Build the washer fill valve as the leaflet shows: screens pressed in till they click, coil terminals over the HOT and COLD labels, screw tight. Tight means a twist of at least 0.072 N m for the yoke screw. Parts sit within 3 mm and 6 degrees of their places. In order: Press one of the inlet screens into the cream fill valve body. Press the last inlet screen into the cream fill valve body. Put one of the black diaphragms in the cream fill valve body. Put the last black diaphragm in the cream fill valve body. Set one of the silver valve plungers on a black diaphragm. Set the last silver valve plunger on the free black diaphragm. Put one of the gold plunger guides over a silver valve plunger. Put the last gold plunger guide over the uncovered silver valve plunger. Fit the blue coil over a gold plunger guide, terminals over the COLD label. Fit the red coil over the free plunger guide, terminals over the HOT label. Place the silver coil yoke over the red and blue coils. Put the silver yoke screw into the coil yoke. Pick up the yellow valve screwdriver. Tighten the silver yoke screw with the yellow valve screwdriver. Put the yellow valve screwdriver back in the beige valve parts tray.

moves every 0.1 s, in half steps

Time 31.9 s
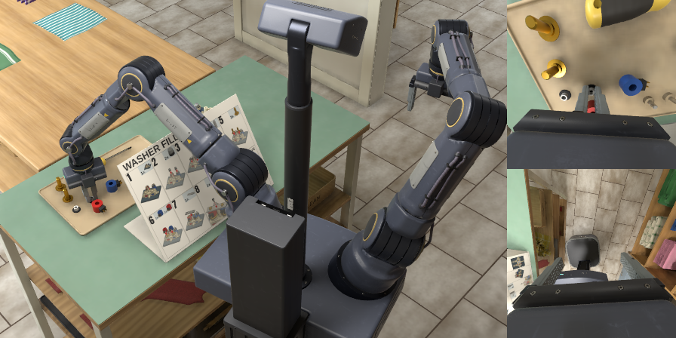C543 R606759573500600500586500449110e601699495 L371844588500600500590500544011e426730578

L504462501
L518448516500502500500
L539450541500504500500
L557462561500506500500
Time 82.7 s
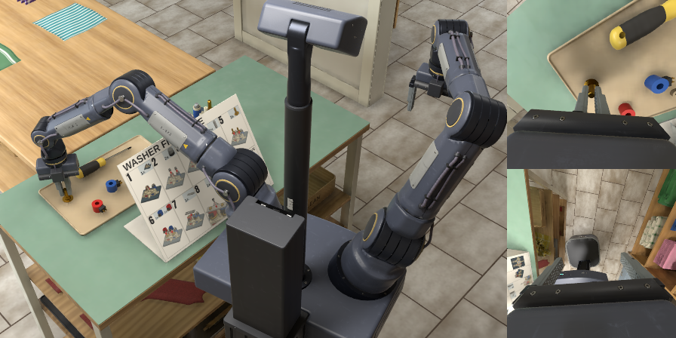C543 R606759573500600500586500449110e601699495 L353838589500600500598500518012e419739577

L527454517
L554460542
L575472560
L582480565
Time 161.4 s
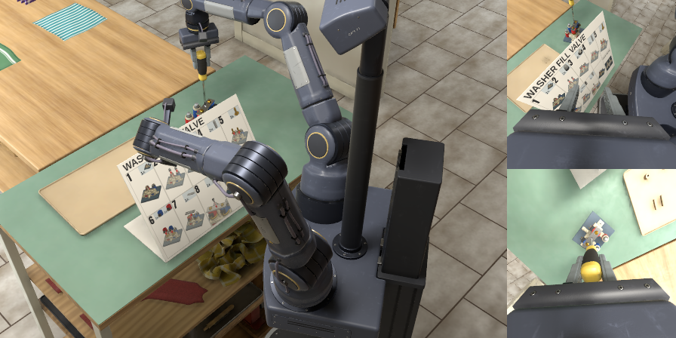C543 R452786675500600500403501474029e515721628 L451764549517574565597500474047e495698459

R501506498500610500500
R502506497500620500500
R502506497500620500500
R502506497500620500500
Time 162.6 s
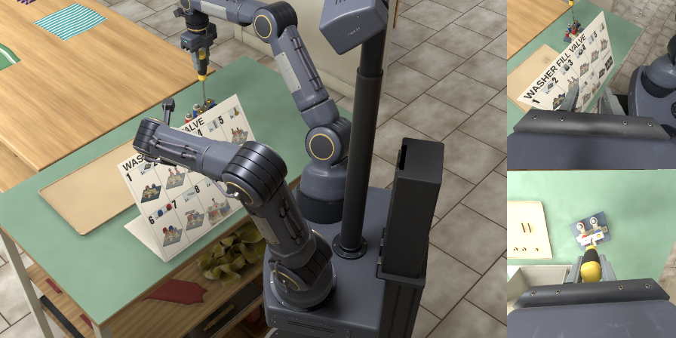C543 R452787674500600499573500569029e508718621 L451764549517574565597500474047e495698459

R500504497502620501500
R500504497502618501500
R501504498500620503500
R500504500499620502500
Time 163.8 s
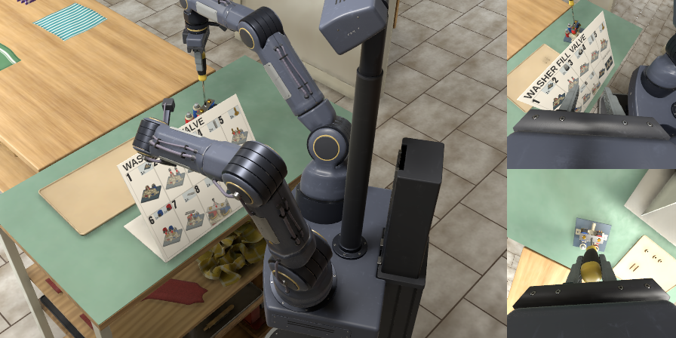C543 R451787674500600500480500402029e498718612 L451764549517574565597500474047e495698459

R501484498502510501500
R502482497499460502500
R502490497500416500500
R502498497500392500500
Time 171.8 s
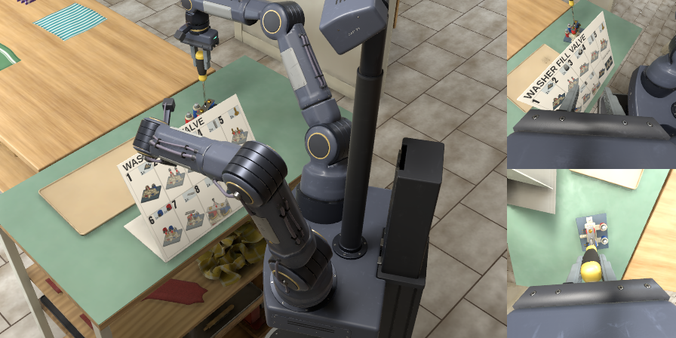C543 R452787675500600500417500556029e513720626 L451764549517574565597500474047e495698459

R501504496500616500500
R501504496500620500500
R501504496500622500500
R501504496500620500500
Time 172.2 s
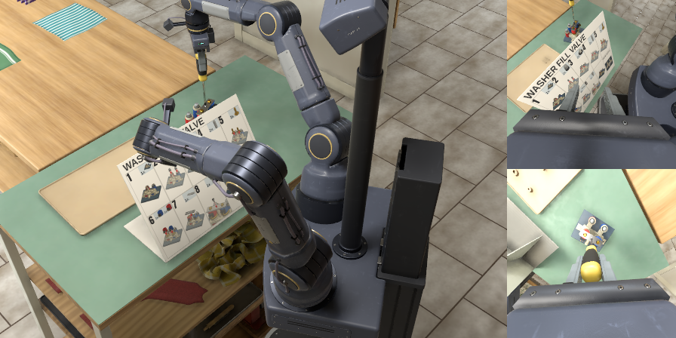C543 R452787674501600500491500600029e511719623 L451764549517574565597500474047e495698459

R501504496499620502500
R500504497499622502500
R500504497500620500500
R498504496500620500500
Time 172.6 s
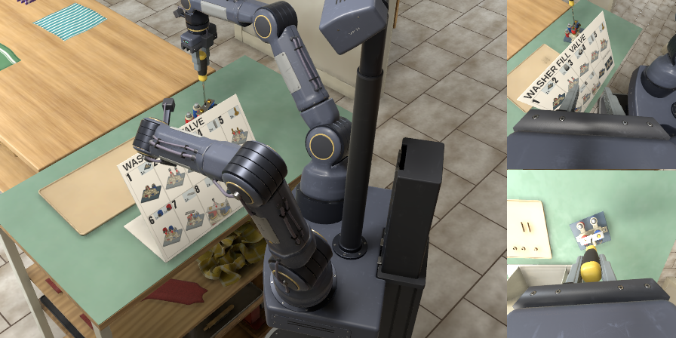C543 R452787674500600499572500569029e508718621 L451764549517574565597500474047e495698459

R500504497502622501500
R500504497500620503500
R500504497500622503500
R498504499500620500500
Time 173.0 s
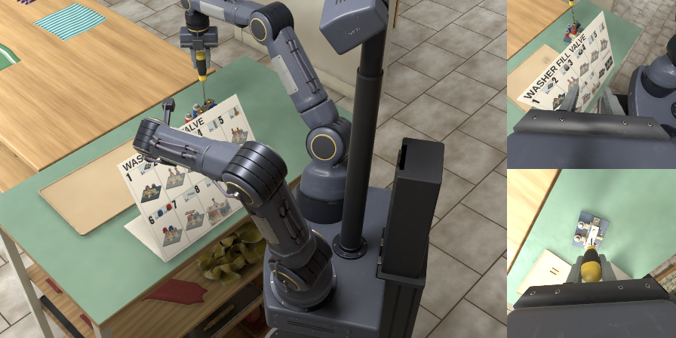C543 R452787674500600500599500487029e505717618 L451764549517574565597500474047e495698459

R498504499500622500500
R498504499502620501500
R501504498502620501500
R500504500502620501500
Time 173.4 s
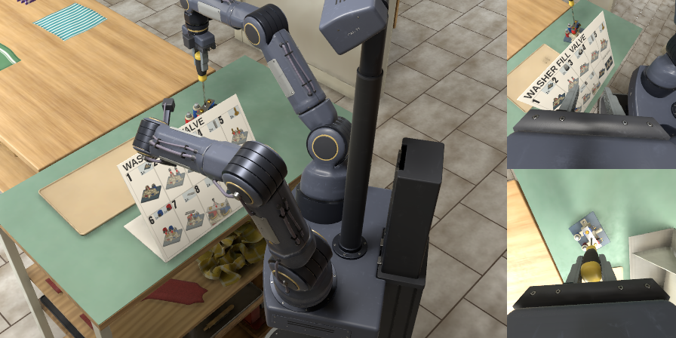C543 R451787674500600500552500415029e502717615 L451764549517574565597500474047e495698459

R500504500502620501500
R500504500502614501500
R500502500502604501500
R501494498502566501500
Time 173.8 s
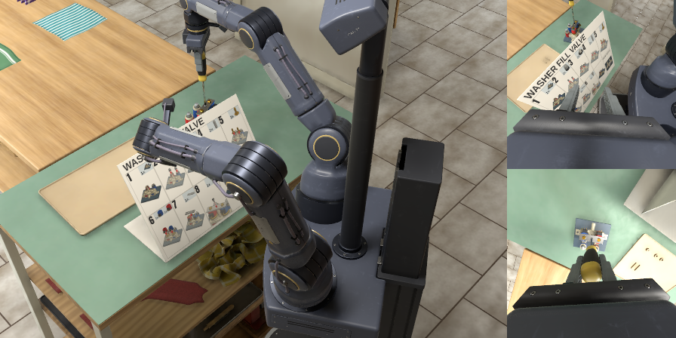C543 R451787674500600501477501403029e498718612 L451764549517574565597500474047e495698459

R501484498502518501500
R501482498500462500500
R502490497500416500500
R502498497500392500500
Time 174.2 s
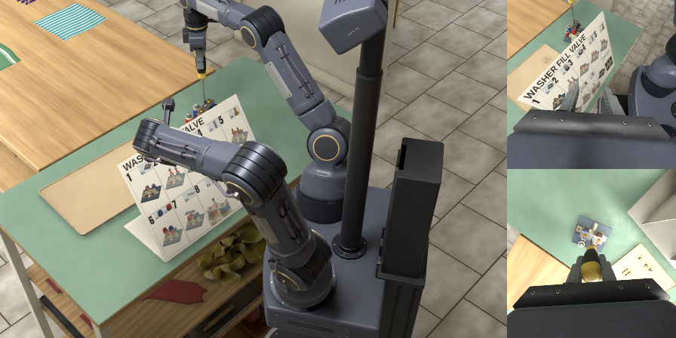C543 R451785674500600501504501400029e500717612 L451764549517574565597500474047e495698459

R502498497499384502500
R502496497499382502500
R504496498500380500500
R502498497500382500500
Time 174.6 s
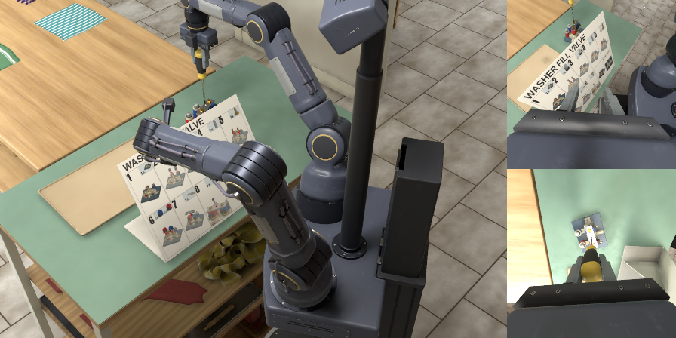C543 R451785674499600500586501449029e504717616 L451764549517574565597500474047e495698459

R502498497500382500500
R504498498500380500500
R504498498500380500500
R504498498500380500500
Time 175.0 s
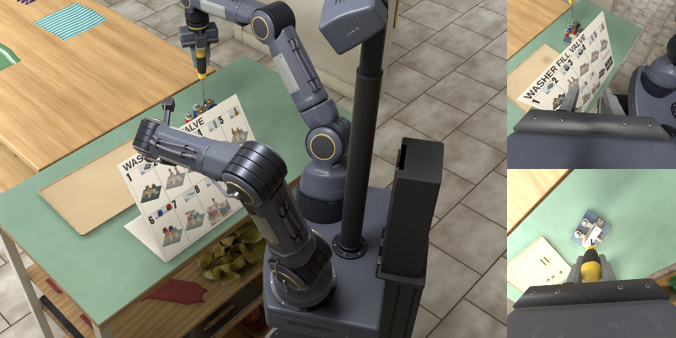C543 R452785674499600499594501535029e507717619 L451764549517574565597500474047e495698459

R504498498500382500500
R501498498500380500500
R501496498500380500500
R503498500500382500500
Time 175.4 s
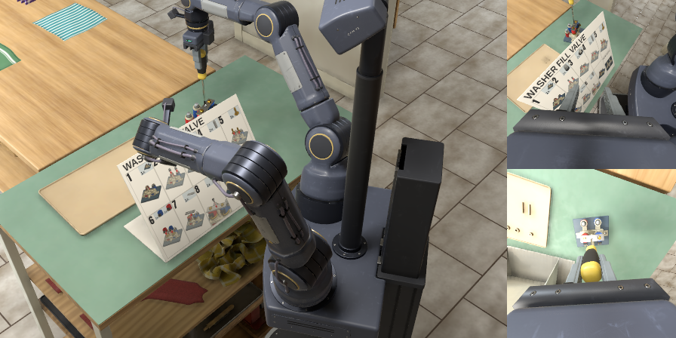C543 R452785674500600499531501595029e509718622 L451764549517574565597500474047e495698459

R503498500500380500500
R503498500500380500500
R501498498500380500500
R501498498500380500500
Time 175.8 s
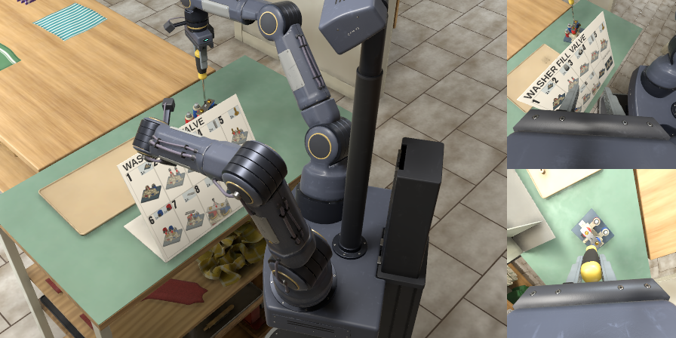C543 R452785674501600500445501583029e511719624 L451764549517574565597500474047e495698459

R501496498500384500500
R501496498499388502500
R501498498499398502500
R501498498502438501500
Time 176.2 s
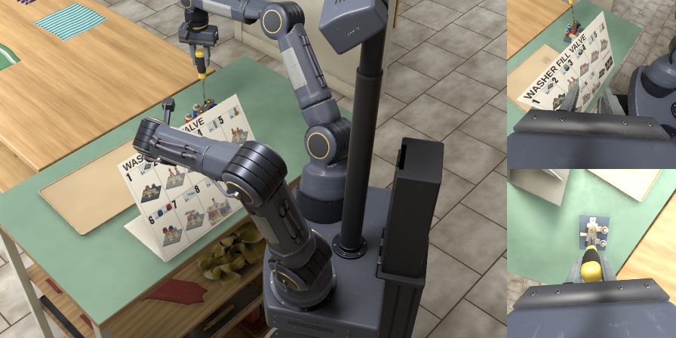C543 R452785675501600500402501521029e513720627 L451764549517574565597500474047e495698459

R501498498502476501500
hold
hold
R502508497
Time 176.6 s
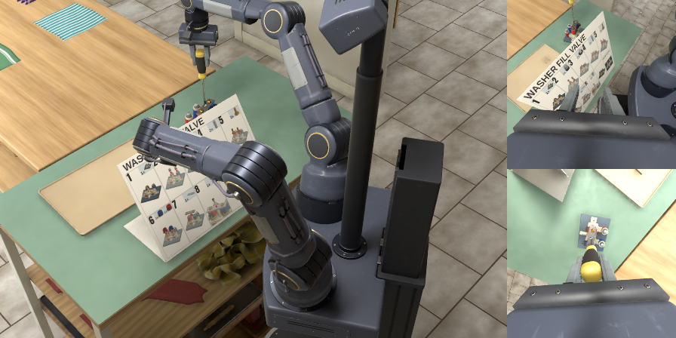C543 R452785675500600500401500517029e514720627 L451764549517574565597500474047e495698459

R502516497500508500500
R502512497500544500500
R502504497500584500500
R502504497500608500500
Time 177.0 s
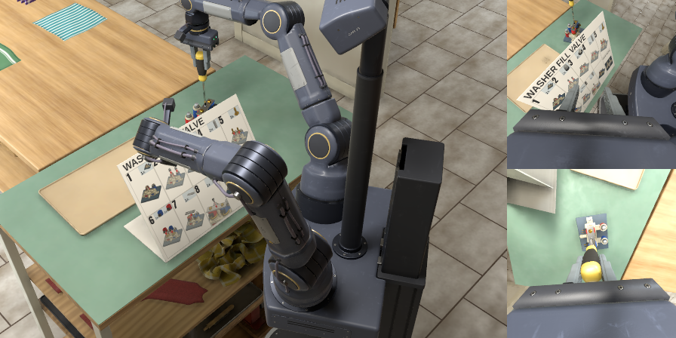C543 R452787674500600500417500555029e513720626 L451764549517574565597500474047e495698459

R502504497500618500500
R501504496500620500500
R501504496500622500500
R501504496500624500500
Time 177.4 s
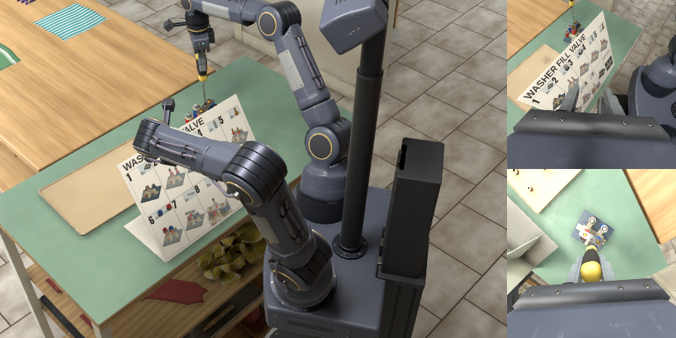C543 R452787674501600500491500600029e511718623 L451764549517574565597500474047e495698459

R501504496499622502500
R500504497499620502500
R500504497499618502500
R498504496500620500500
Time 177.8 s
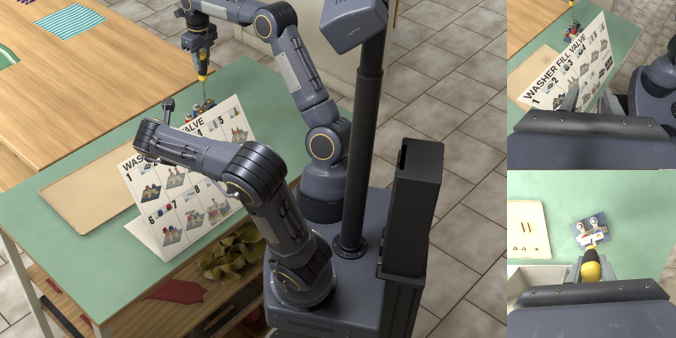C543 R452787674500600499571500570029e508718621 L451764549517574565597500474047e495698459

R498504496500620500500
R500504497500622503500
R500504497500622503500
R498504499502622501500
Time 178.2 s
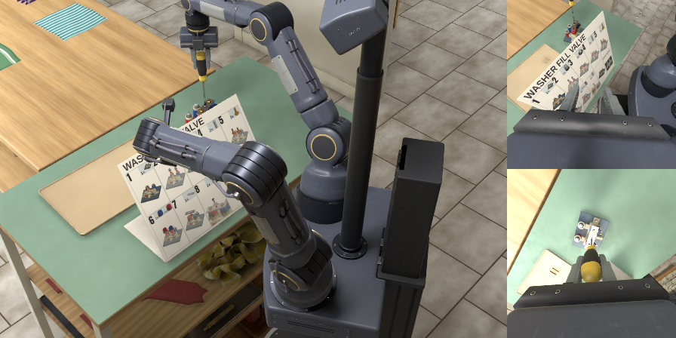C543 R452787674500600500599500487029e505717618 L451764549517574565597500474047e495698459

R498504499500622500500
R498504499502620501500
R498504499502622501500
R500504500502622501500
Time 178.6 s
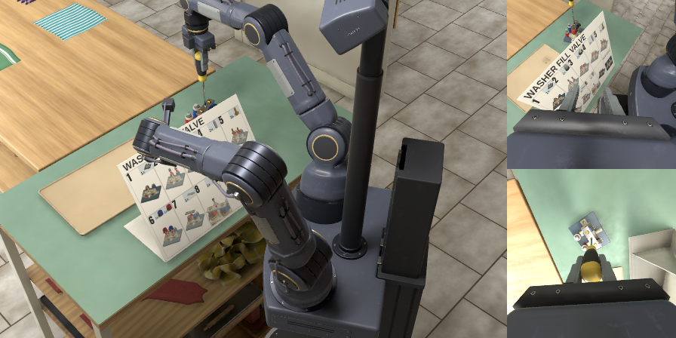C543 R451787674500600500552500415029e502717615 L451764549517574565597500474047e495698459

R500504500502622501500
R500504500502614501500
R502502501502600501500
R501494498502562501500
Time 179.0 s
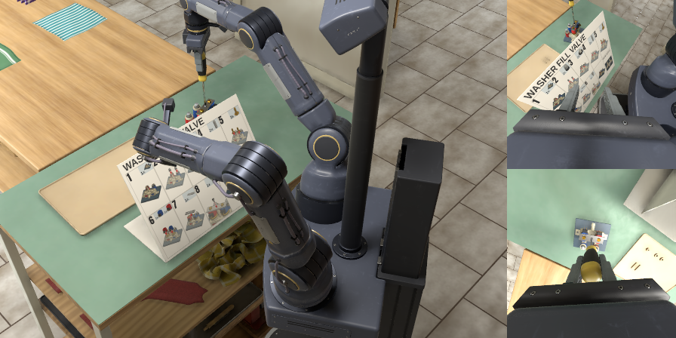C543 R451787674500600500478500403029e498718612 L451764549517574565597500474047e495698459

R501484498502516501500
R501484498500462500500
R502490497500418500500
R502496497500392500500
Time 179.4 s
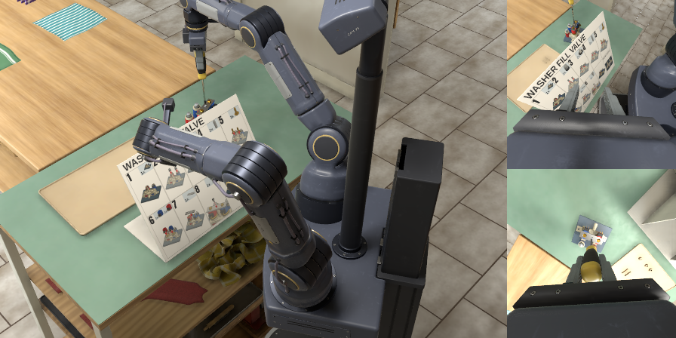C543 R451785674500600501515501401029e500717612 L451764549517574565597500474047e495698459

R502498497500382500500
R502498497499382502500
R502498497499384502500
R502498497500380500500
